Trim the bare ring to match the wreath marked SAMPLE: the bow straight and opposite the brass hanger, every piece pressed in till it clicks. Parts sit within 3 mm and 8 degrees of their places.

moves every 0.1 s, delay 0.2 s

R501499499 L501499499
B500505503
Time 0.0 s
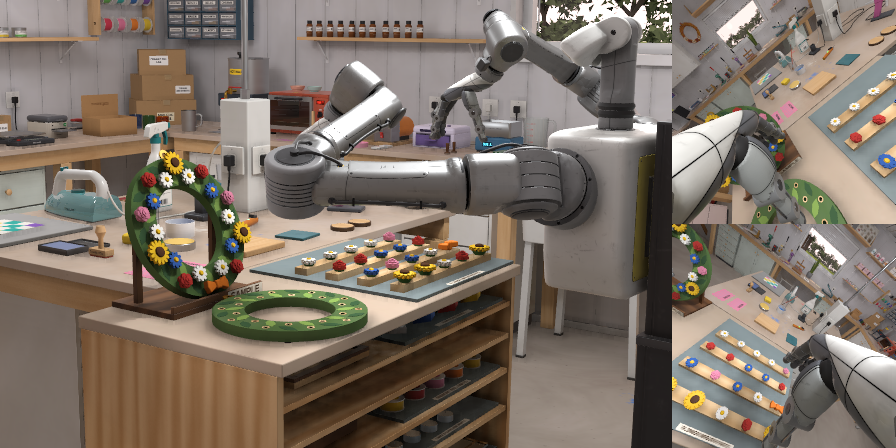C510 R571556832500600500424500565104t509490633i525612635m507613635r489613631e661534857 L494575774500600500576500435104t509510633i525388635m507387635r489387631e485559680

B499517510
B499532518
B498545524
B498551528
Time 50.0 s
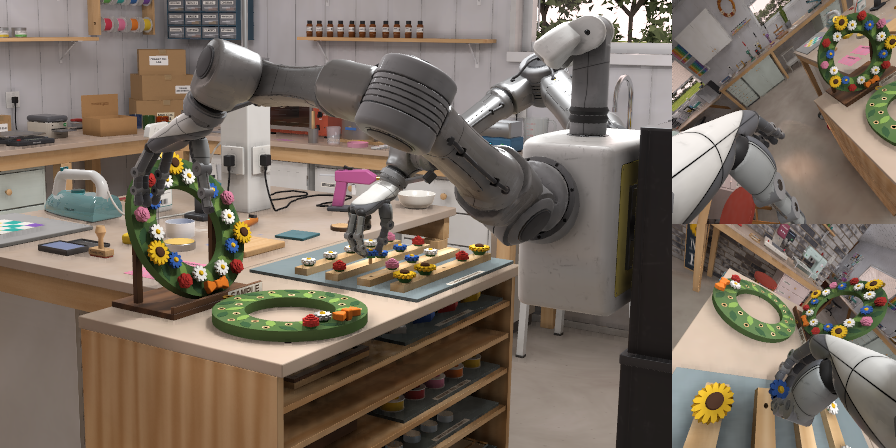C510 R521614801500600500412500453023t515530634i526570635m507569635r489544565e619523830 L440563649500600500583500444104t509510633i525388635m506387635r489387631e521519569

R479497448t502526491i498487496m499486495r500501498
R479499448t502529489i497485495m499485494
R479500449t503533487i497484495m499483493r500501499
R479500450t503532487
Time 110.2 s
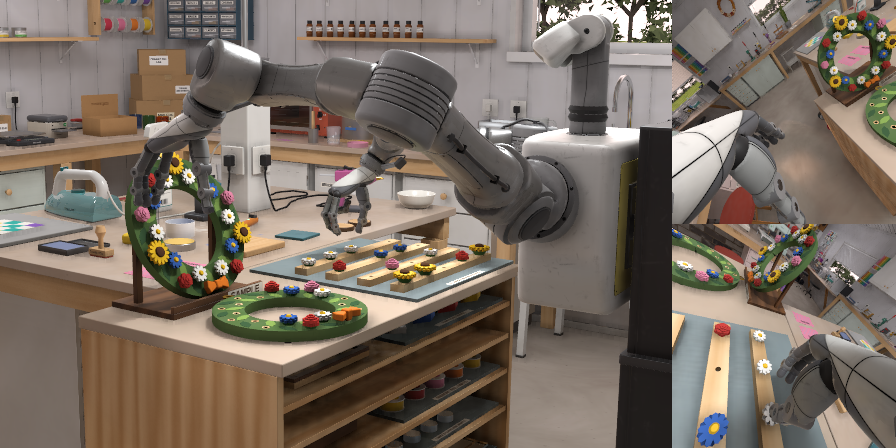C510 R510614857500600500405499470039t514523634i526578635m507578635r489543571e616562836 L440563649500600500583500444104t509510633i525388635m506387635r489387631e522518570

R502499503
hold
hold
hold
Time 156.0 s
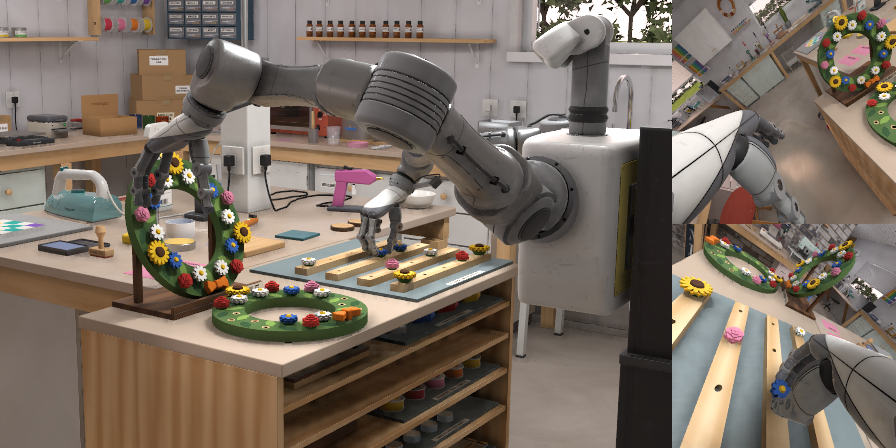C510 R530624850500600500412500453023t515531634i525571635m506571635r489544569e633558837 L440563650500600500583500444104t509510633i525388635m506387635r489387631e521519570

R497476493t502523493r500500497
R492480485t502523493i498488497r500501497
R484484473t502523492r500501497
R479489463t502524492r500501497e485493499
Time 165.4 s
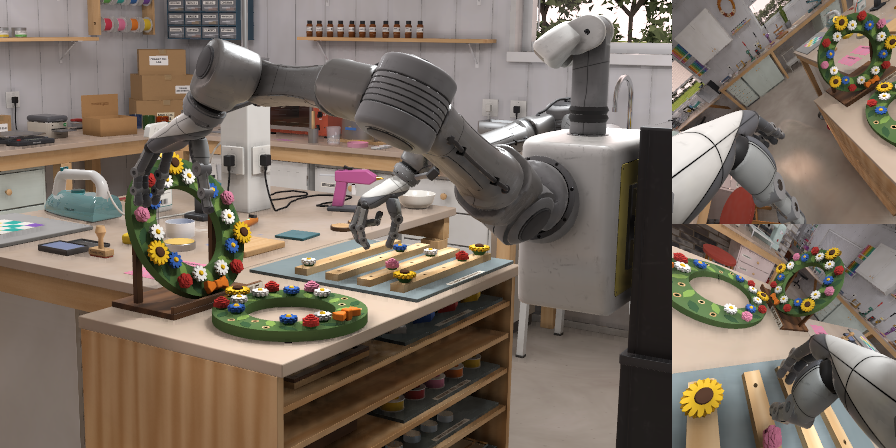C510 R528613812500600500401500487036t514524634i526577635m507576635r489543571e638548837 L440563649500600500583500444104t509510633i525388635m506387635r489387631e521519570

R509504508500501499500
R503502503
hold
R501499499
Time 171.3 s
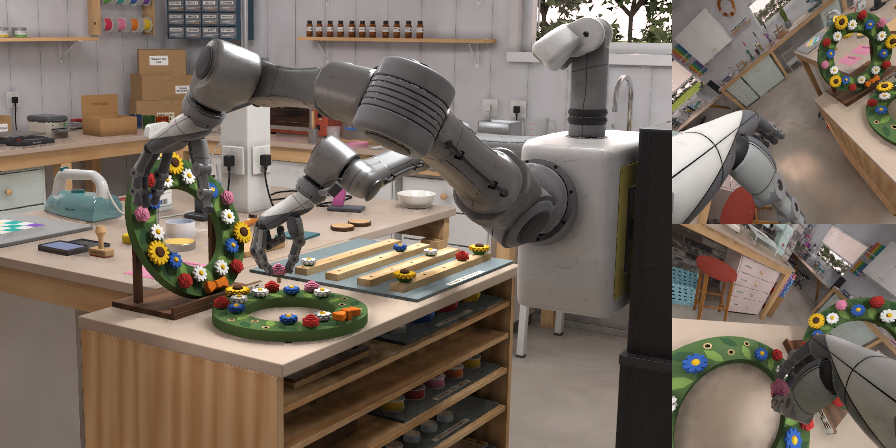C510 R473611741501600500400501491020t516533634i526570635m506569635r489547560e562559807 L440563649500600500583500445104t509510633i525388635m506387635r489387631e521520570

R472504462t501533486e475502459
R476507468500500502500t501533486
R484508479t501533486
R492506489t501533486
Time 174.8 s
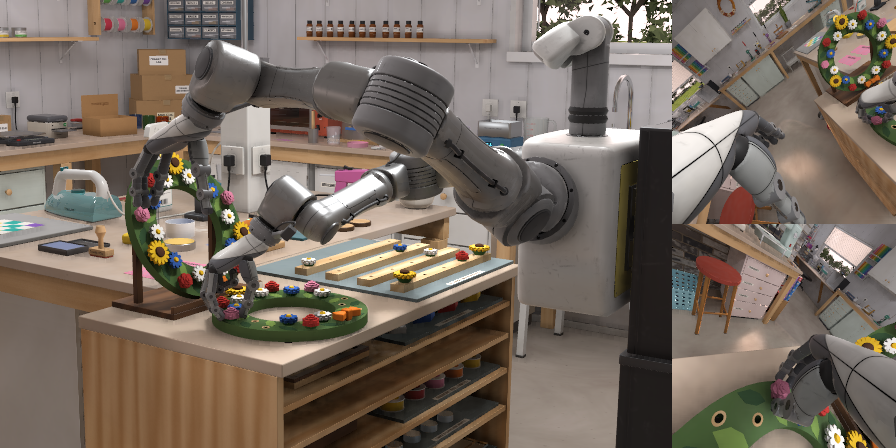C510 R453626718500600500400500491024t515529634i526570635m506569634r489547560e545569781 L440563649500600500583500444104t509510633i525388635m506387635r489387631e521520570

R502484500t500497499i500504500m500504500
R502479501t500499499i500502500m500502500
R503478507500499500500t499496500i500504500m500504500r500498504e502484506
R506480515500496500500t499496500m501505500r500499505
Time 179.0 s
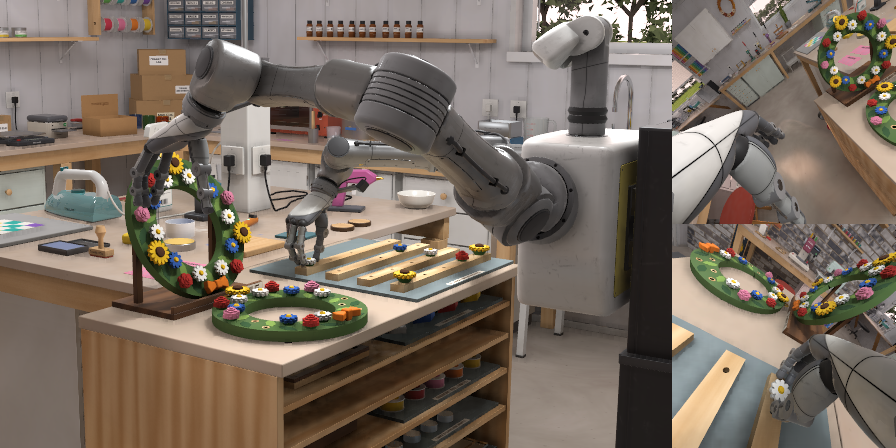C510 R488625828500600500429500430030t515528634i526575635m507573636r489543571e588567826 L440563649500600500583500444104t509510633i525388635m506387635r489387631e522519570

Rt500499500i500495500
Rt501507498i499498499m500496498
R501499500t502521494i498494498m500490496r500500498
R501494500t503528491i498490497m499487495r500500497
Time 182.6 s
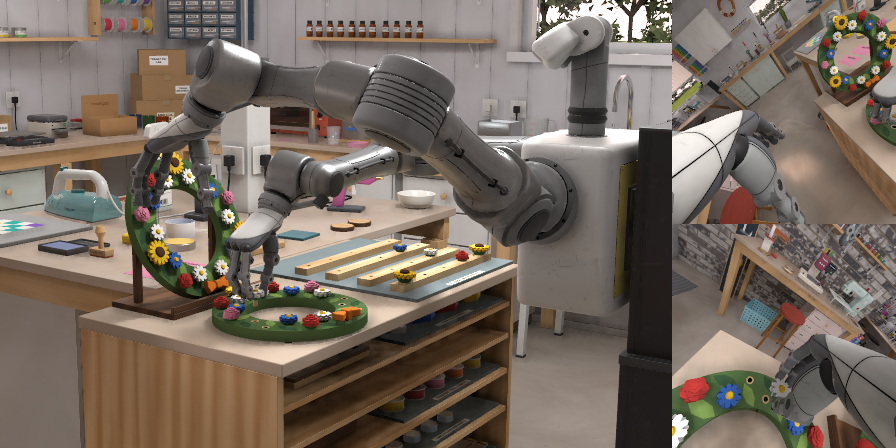C510 R465615716500600500430501429023t515531634i526570635m507570635r489547560e549559791 L440563649500600500583500444104t509510633i525388635m506387635r489387631e521519570

Rt500523492
Rt500523492
Rt500523492
Rt500523492
Rt500524492
Rt500524492
Rt500524492
Rt500523492
R502499501t500523492
Rt500523492
Rt500523492
Rt500524492
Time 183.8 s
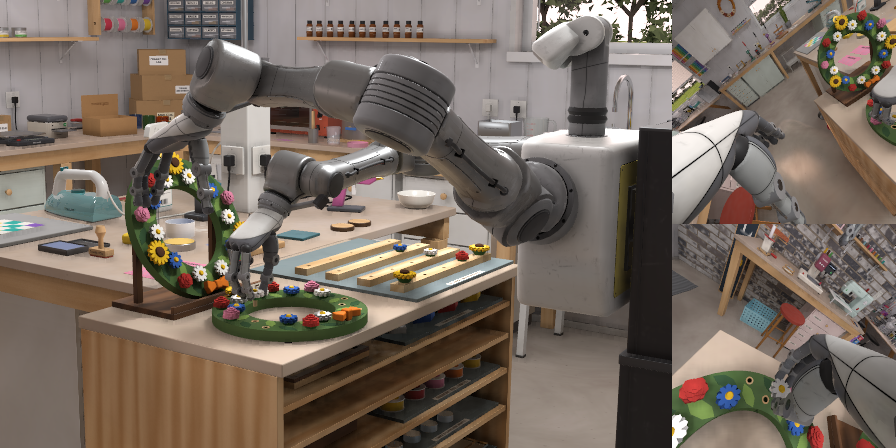C510 R465615716500600500430500429023t515531634i526570635m507570635r489547560e549559791 L440563649500600500583500444104t509510633i525388635m506387635r489387631e521519570

Rt500524493
Rt500523492
Rt500524492
Rt500524492
Rt500524492
Rt499523492
Rt499523492
R502502500t499524492
R502508500t499524492
R502513501t499523492
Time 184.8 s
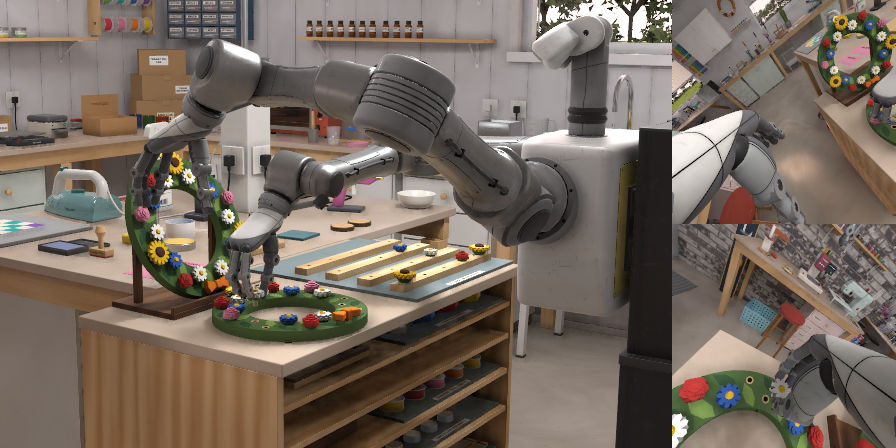C510 R465615716500600500430500429023t515531634i526570635m507570635r489547560e549559791 L440563649500600500583500444104t509510633i525388635m506387635r489387631e521519570

R502514501t499523492
R502512500t499523492
R501510500t499523492
R502510500t499523492
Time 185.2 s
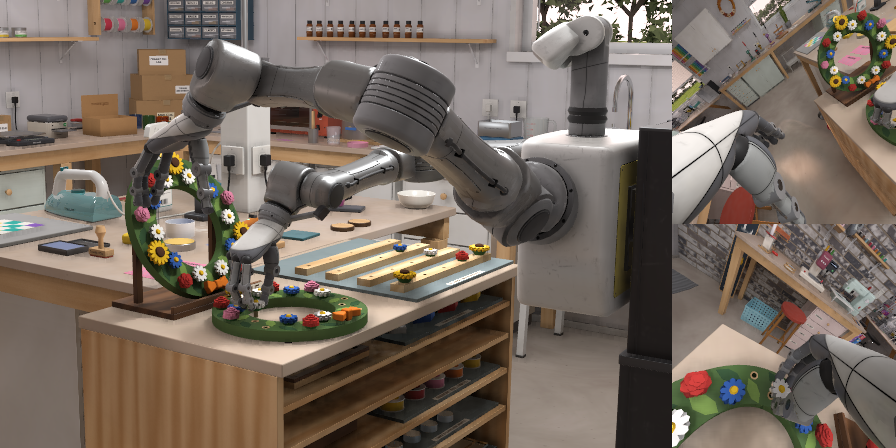C510 R465620716500600500430500429023t515531634i526570635m507570635r489547560e549562791 L440563649500600500583500444104t509510633i525388635m506387635r489387631e521519570

R502512500t499523493
R502513500t500527491i497487496m500487495
R502511501t500530489i497485495m500485494
R502512501t501534487i497484495m499484493
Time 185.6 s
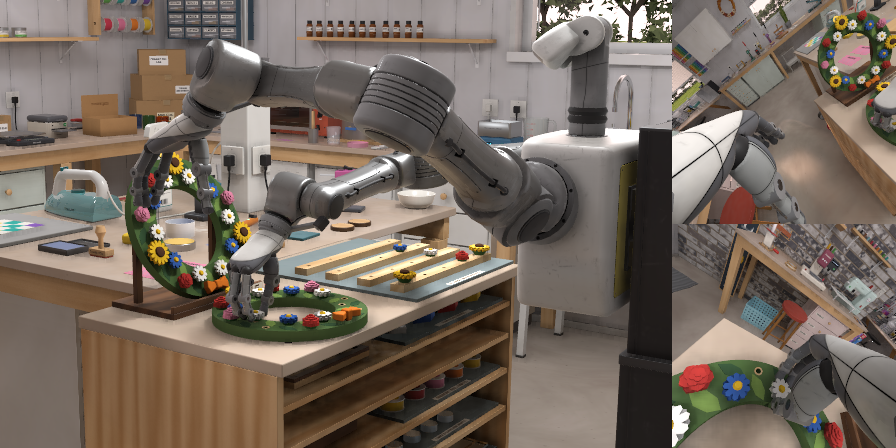C510 R465626716500600500430500429023t515531634i526570635m507569635r489547560e549565791 L440563649500600500583500444104t509510633i525388635m506387635r489387631e521519570

Rt504534486i498485495e500504498
Rt504534486
Rt504534486
Rt504533487
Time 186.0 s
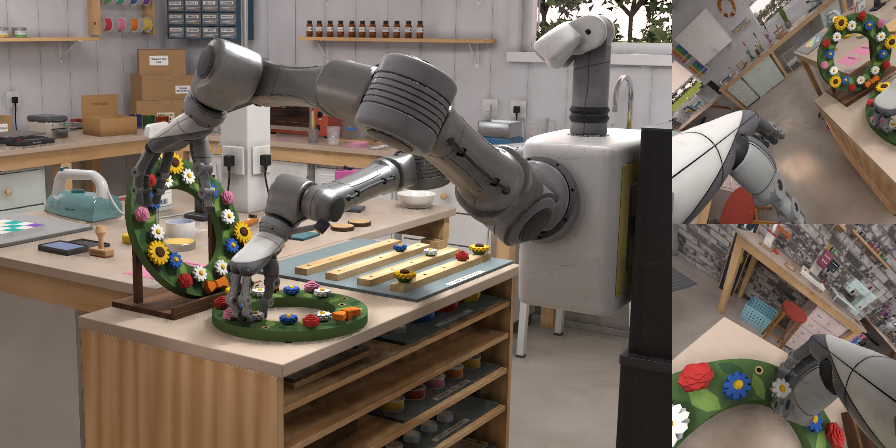C510 R465626716499600500430499429022t515531633i526570635m506569634r489547560e549566790 L441563649500600500583500444104t509510633i525388635m506387635r489387631e521519570

R502508500t502519494i498492498m500491497
R502502500t500502500i500499500m500499500
R502499501t500499500i500501500m500501500
R502498501
R503496501i500501500
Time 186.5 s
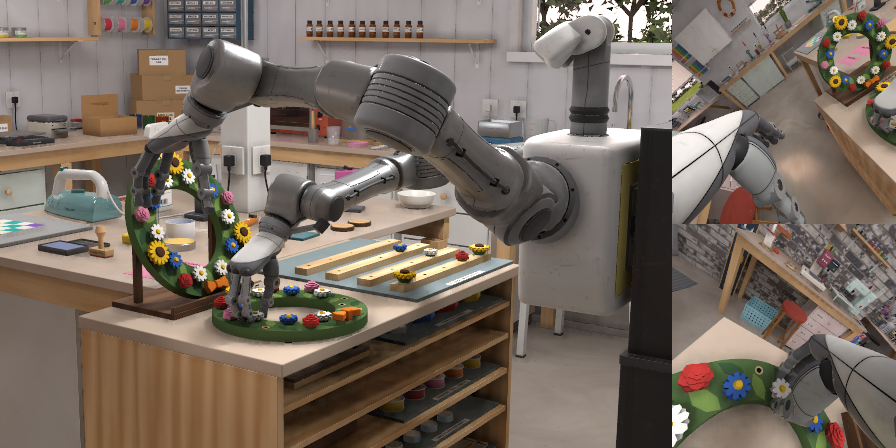C510 R465626716500600500430500429024t515530634i526570635m506570635r489547560e549565790 L440563649500600500583500444104t509510633i525388635m506387635r489387631e521519570

R503493500t500500499m500501500
R502487500t500497500i500503500m500503500
R502480500m500502499
R504478503t499496501i500503500m500503500r500499502
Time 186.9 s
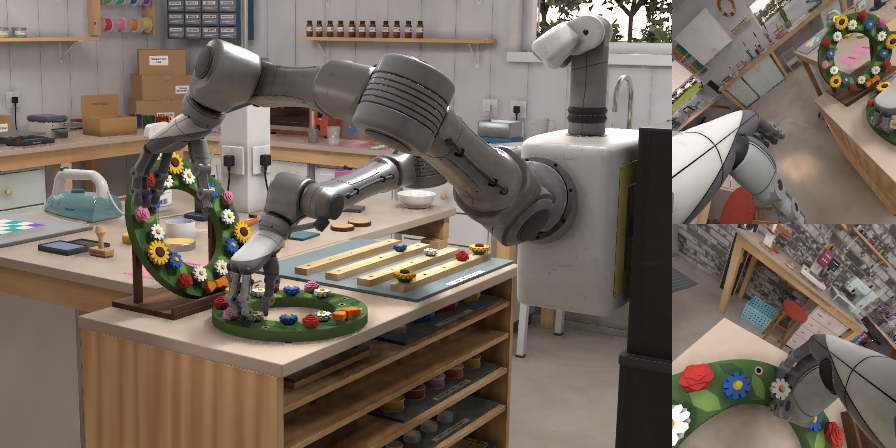C510 R465625716500600500430500429027t515529633i527573635m506572635r489547560e549565791 L440563649500600500583500444104t509510633i525388635m506387635r489387631e521519570

R509479508500499500500t499494500i499506500m500506500r500498505
R516482516500498500500t499491500i499509500m500509500r500499506
R526486525500496500500t499491500i499510500m501510500r500499506e518490527
R533491533499496500500i500506500r500499505e526492534
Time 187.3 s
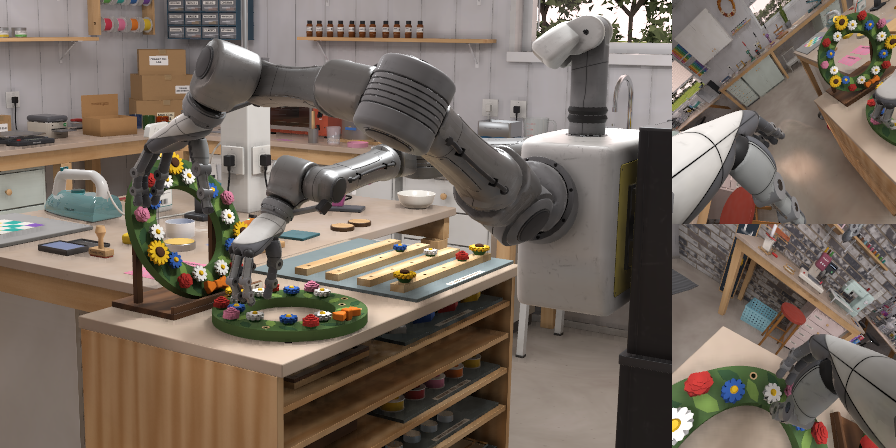C510 R466617717500600501430500429036t514524634i526577635m506577635r489546563e550560793 L440563649500600500583500444104t509510633i525388635m506387635r489387631e521519570

R537495537499496499500r500498504
R538498538500496499500
R538499538500496499500
R538500538500496499500r500500501
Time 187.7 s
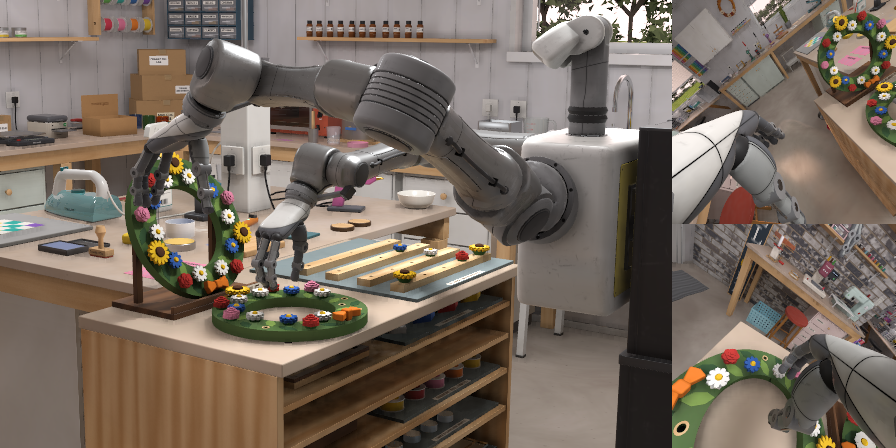C510 R479612730499600500434499425054t513516634i526586635m507586635r489544570e562557808 L440563649500600500583500444104t509510633i525388635m506387635r489387631e521519570

R538501538500496499500
R538500538500495499500e538495525
R538500538500495499500
R538500538500496499500
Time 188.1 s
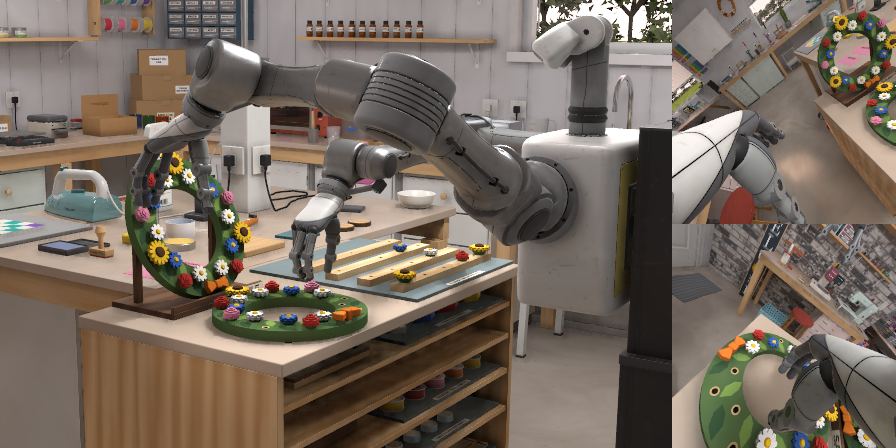C510 R495612746499600500439499421055t513515634i526587635m507587635r489543571e579557822 L440563649500600500583500444104t509510633i525388635m506387635r489387631e521519570

R538500538500496498500
R538499538500496499500
R538500539500496499500e542495513
R538501539500495499500e541493510
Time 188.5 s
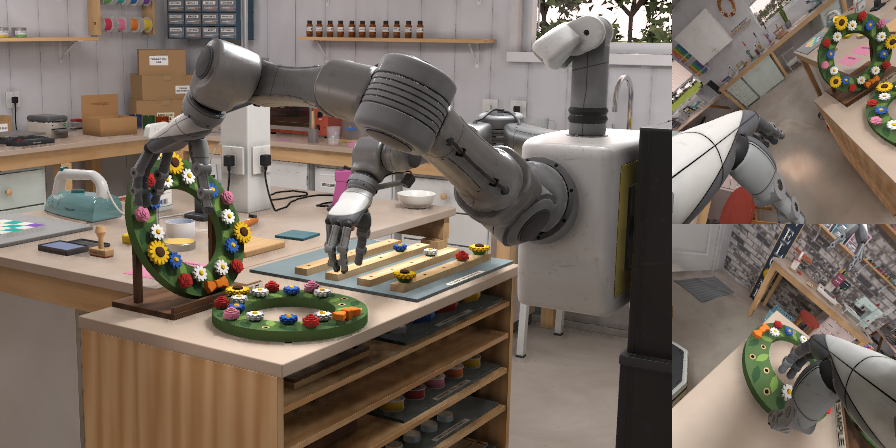C510 R511612762499600500444499417055t513515634i526587635m507587635r489543571e598555831 L440563649500600500583500444104t509510633i525388635m506387635r489387631e521519570

R538501538500495499500
R537502536500496499500
R533503534500497499500
R527505528500497499500
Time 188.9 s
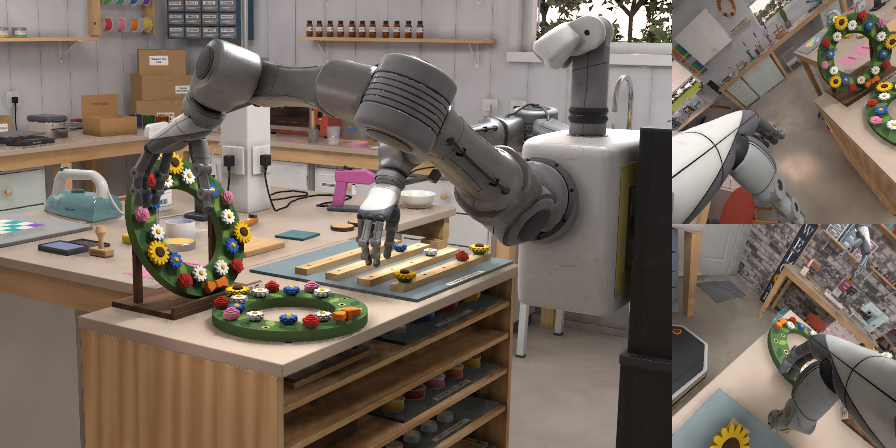C510 R526613777499600500449499414055t513515634i526587635m507587635r489543571e618552836 L440563649500600500583500444104t509510633i525388635m506387635r489387631e521519570

R518505519
R509504510500499499500
R504502503
hold
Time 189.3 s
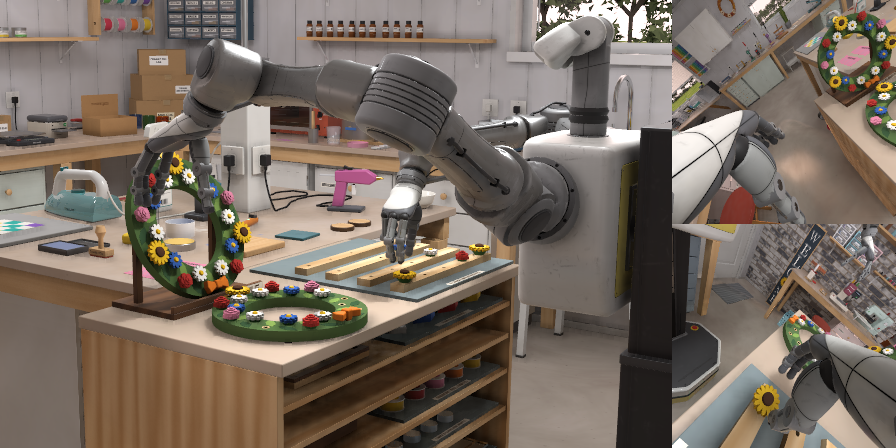C510 R539614790499600500453499412055t513515634i526587635m507587635r489543571e632552837 L440563649500600500583500444104t509510633i525388635m506387635r489387631e521519570

hold
hold
hold
hold
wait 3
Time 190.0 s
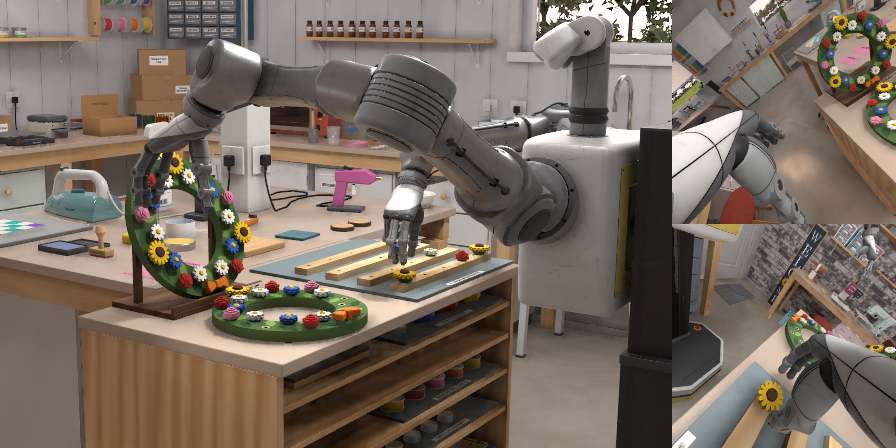C510 R540615791500600500454500411055t513515634i526587635m507587635r489543571e632552837 L440563649500600500583500444104t509510633i525388635m506387635r489387631e521519570

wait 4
R501500500
hold
R500503499
R500512498
R500518497e493506500
R500518498e493506500
R501514500t500503500i500497500m500498500e495507500
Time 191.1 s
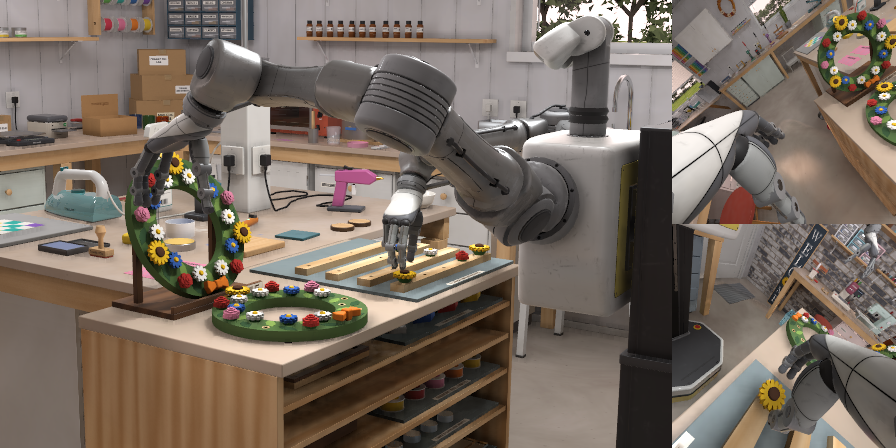C510 R540619791500600500454500411055t513515634i526587635m507587635r489543571e632553837 L440563649500600500583500444104t509510633i525388635m506387635r489387631e521519570

R502510500t501505500i500495500m500496500e497506500
R502505500m500496500e498505500 Le497501500
R501501500t501504500i500496500m500496500
Rt501504500i500496500m500496500
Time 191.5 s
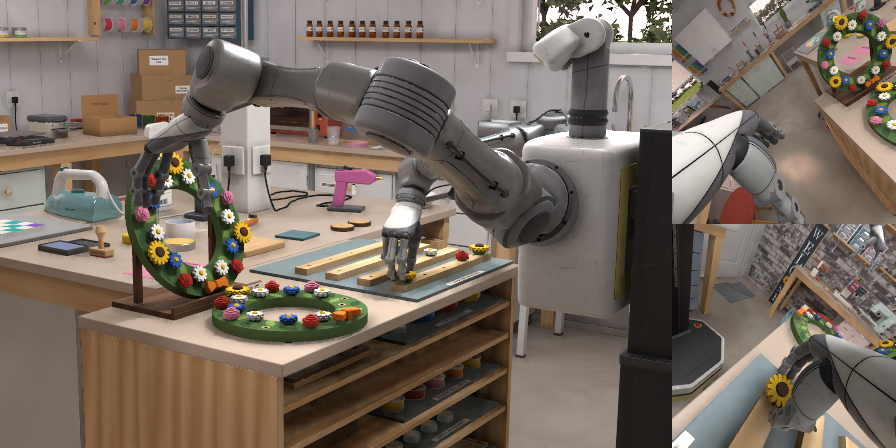C510 R539624790500600500454500411050t513518634i526584635m507585635r489543571e630555837 L440563649500600500583500444104t509510633i525388635m506387635r489387631e521520570

Ri500496500m500496500
Rt500499500i500501500m500496500
Rm500496500
R501497500t501511498i499495499m500497499r500500499
R501492500t502526494i499488498m499491497r500500497
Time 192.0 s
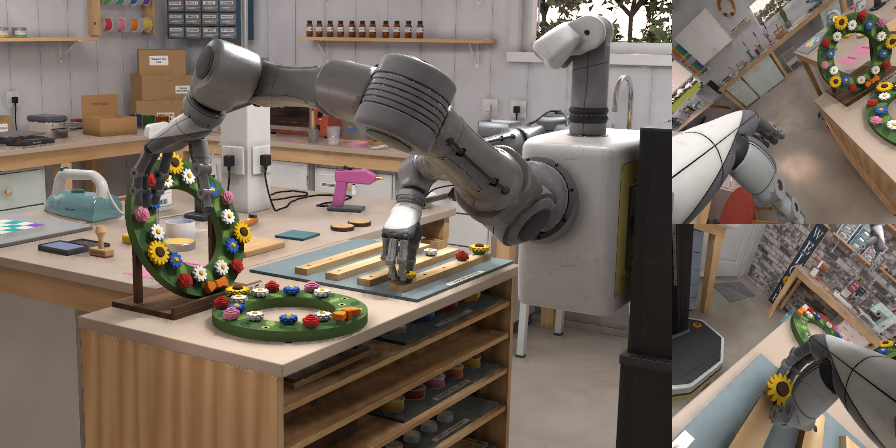C510 R539625790500600500454500411042t514521634i526580635m507579635r489543571e630556837 L440563649500600500583500444104t509510633i525388635m506387635r489387631e521519570

R501485500t504536489i498483497m499485495
R501478500t503533489i498483496r500500497
R499476496t503533489i498481495m500483494r500500497
R494479490t503533489r500500497
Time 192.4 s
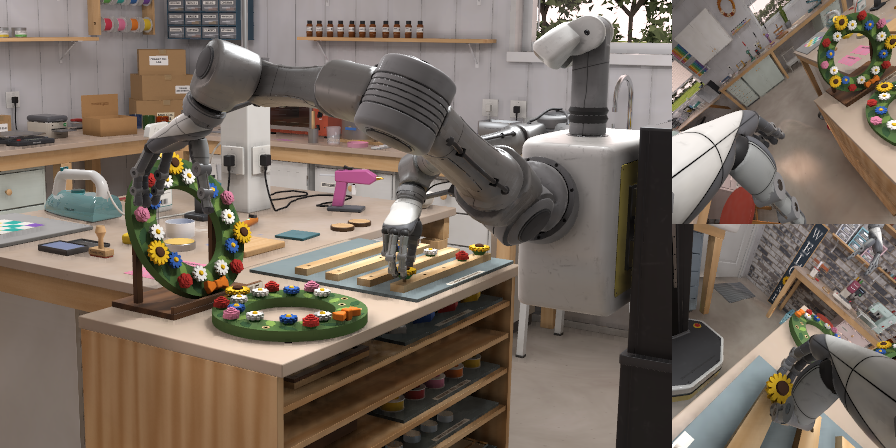C510 R539623790500600500454500411038t514524633i526579635m507578635r489543569e631554837 L440563649500600500583500444104t509510633i525388635m506387635r489387631e521519570

R486483482t503533489r500500497
R477488471t503533489r500501497
R471493463t503534489r500501497e457501495
R469496459t503534489r500501497e452501492
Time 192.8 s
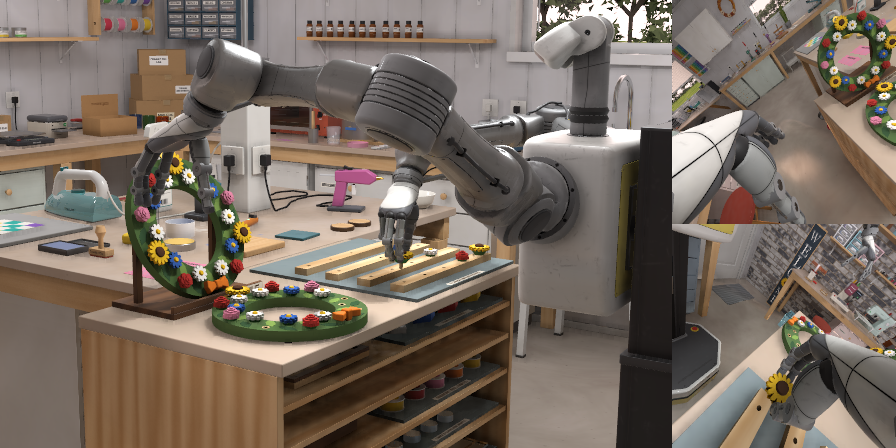C510 R536613786500600500454500411038t514524634i526579635m507578635r489543565e627551837 L440563649500600500583500444104t509510633i525388635m506387635r489387631e521519570

R469498458t503534489r500501498
R469499458t503534489
R468499458t503534489r500502499
R468499458t503534489e451503480
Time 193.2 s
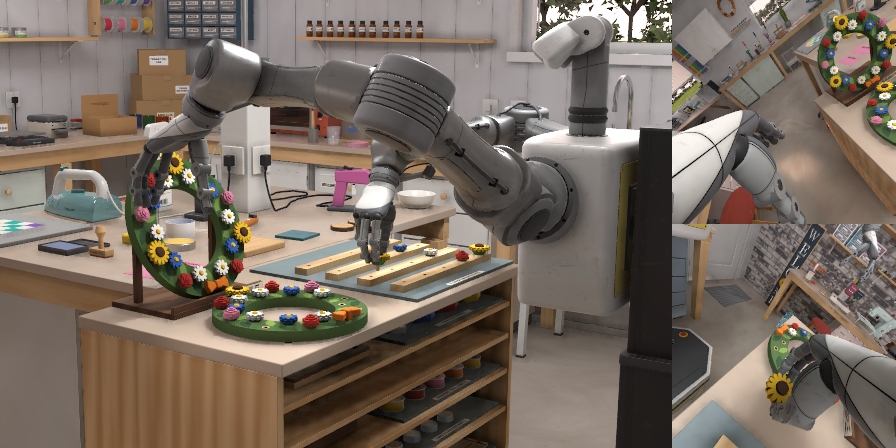C510 R524611772500600500454500411038t514524634i526579635m507578635r489545562e608552834 L440563649500600500583500444104t509510633i525388635m506387635r489387631e521519570

R468500458t503534489e452502477
R468499458t503534489e453503474
R468499458t503534489e457504473
R468499458t503534489e458503470
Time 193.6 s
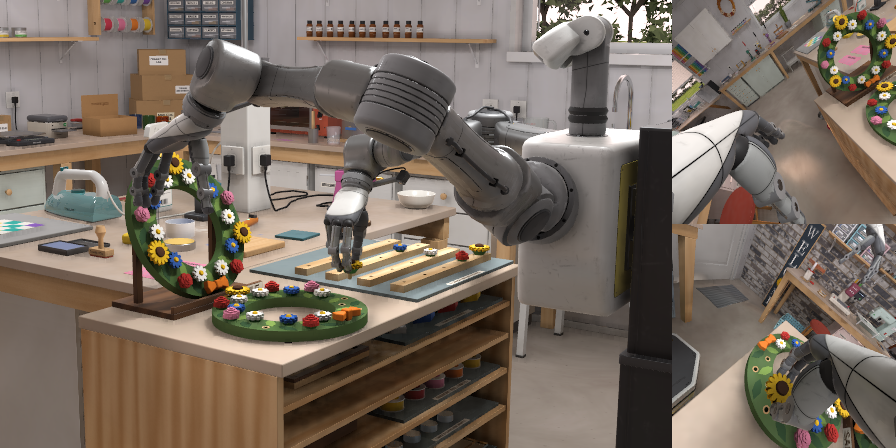C510 R507611751501600500454501411038t514524634i526579635m507578635r489547560e587554826 L440563649500600500583500444104t509510633i525388635m506387635r489387631e521519570

R468499458t503534489
R468500458500500501500t503534489
R468500459t503534489
R468500459t503534489
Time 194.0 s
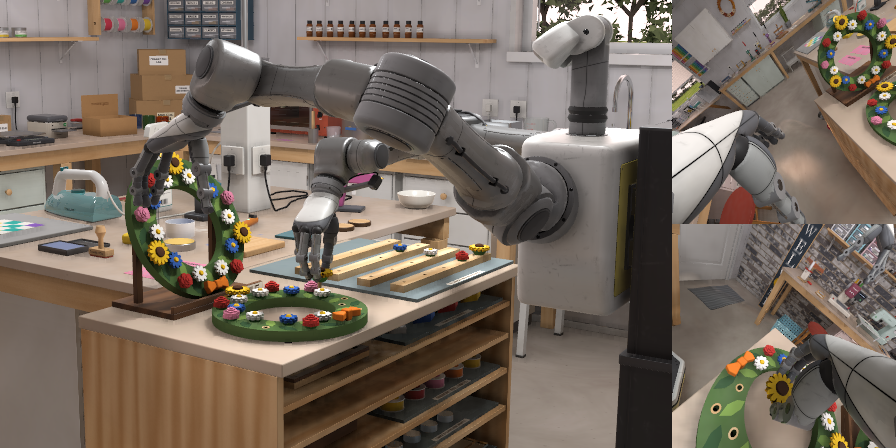C510 R492611733501600500454501411038t514524634i526579635m507578635r489547560e568554813 L440563649500600500583500444104t509510633i525388635m506387635r489387631e521519570

R469502460t503534489e468503458
R472505463t503534489e473505460
R478506472t503534489e480506467
R486506482t503534489e488506478
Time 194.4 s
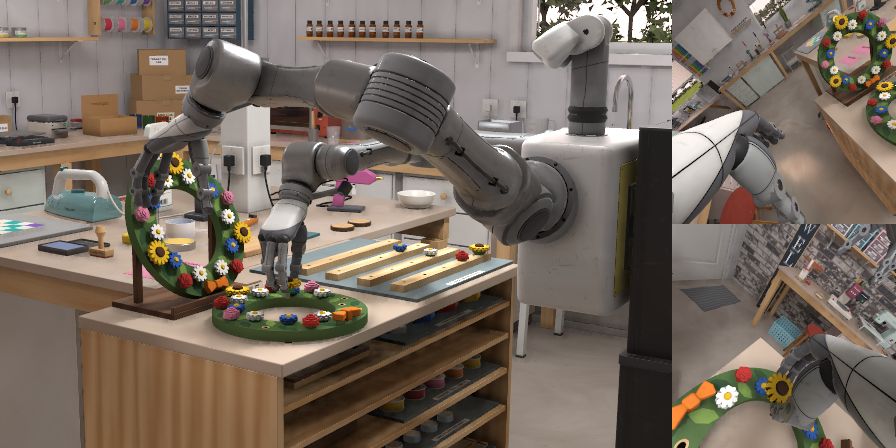C510 R477611715501600500454501411038t514524634i526579635m507578635r489547560e552556796 L440563649500600500583500444104t509510633i525388635m506387635r489387631e521519569

R494505492t503534489
R499502498t503534489
R501500500t502534489
Rt502534489
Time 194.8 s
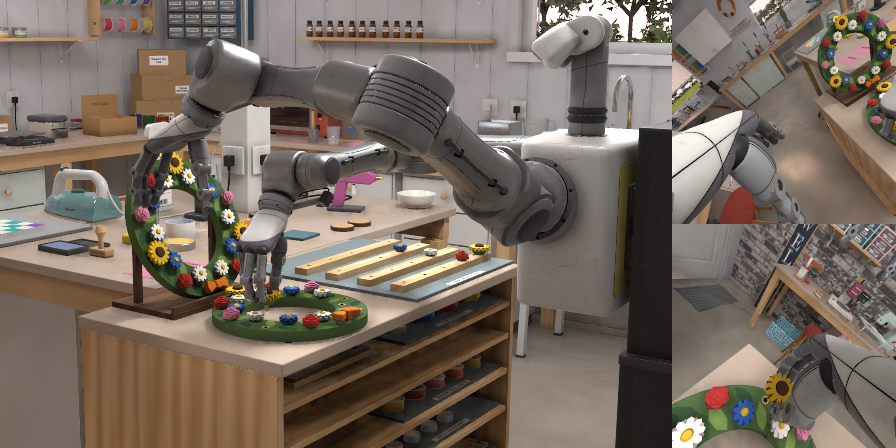C510 R470614706501600501454501411038t514524634i526579635m507578635r489547560e546557786 L440563649500600500583500444104t509510633i525388635m506387635r489387631e521519570

Rt502534489
Rt502534489
Rt502534489
Rt502534489
